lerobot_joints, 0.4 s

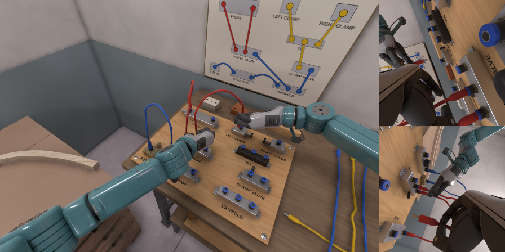R joints 26 58 -29 90 135 -43 -148, 544 -286 161, 85 30 -42, -26 95 16, 0, tips 17 41 106, 19 56 106, 6 45 63. L joints 48 2 -72 81 -7 -37 -20, 549 -137 106, 89 -1 -46, 0 100 -2, 12, tips 18 -28 107, 17 -65 108, 7 -44 71. Torso joints 347. Base. Head -13 46. Camera 133 -18 584, 68 -15 -72, -22 -98 0
{"right_j1.pos": 26.1, "right_j2.pos": 58.4, "right_j3.pos": -28.9, "right_j4.pos": 89.9, "right_j5.pos": 135.0, "right_j6.pos": -42.9, "right_j7.pos": -148.2, "right_grip.pos": 0, "right_thumb_x.pos": 17.0, "right_thumb_y.pos": 40.5, "right_thumb_z.pos": 105.8, "right_index_x.pos": 18.8, "right_index_y.pos": 56.2, "right_index_z.pos": 106.2, "right_middle_x.pos": 6.2, "right_middle_y.pos": 45.1, "right_middle_z.pos": 62.9, "left_j1.pos": 48.0, "left_j2.pos": 2.0, "left_j3.pos": -71.5, "left_j4.pos": 80.9, "left_j5.pos": -6.8, "left_j6.pos": -37.3, "left_j7.pos": -20.0, "left_grip.pos": 13, "left_thumb_x.pos": 17.6, "left_thumb_y.pos": -27.5, "left_thumb_z.pos": 106.6, "left_index_x.pos": 17.5, "left_index_y.pos": -65.5, "left_index_z.pos": 107.6, "left_middle_x.pos": 6.6, "left_middle_y.pos": -43.9, "left_middle_z.pos": 70.8, "t1.pos": 346.5, "forward.pos": 0.0, "left.pos": 0.0, "turn_left.pos": 0.0, "pan.pos": -12.5, "tilt.pos": 45.9}

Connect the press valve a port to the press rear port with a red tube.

{"right_j1.pos": 29.5, "right_j2.pos": 56.2, "right_j3.pos": -30.7, "right_j4.pos": 87.3, "right_j5.pos": 133.1, "right_j6.pos": -43.5, "right_j7.pos": -147.0, "right_grip.pos": 0, "right_thumb_x.pos": 21.8, "right_thumb_y.pos": 63.0, "right_thumb_z.pos": 89.4, "right_index_x.pos": 23.1, "right_index_y.pos": 37.1, "right_index_z.pos": 93.0, "right_middle_x.pos": 6.1, "right_middle_y.pos": 45.5, "right_middle_z.pos": 63.2, "left_j1.pos": 46.7, "left_j2.pos": 3.3, "left_j3.pos": -72.0, "left_j4.pos": 85.7, "left_j5.pos": -7.5, "left_j6.pos": -40.5, "left_j7.pos": -19.8, "left_grip.pos": 10, "left_thumb_x.pos": 17.9, "left_thumb_y.pos": -28.7, "left_thumb_z.pos": 106.5, "left_index_x.pos": 17.5, "left_index_y.pos": -64.4, "left_index_z.pos": 107.6, "left_middle_x.pos": 5.7, "left_middle_y.pos": -44.0, "left_middle_z.pos": 73.8, "t1.pos": 346.2, "forward.pos": 0.1, "left.pos": -0.2, "turn_left.pos": 0.0, "pan.pos": -12.5, "tilt.pos": 45.9}
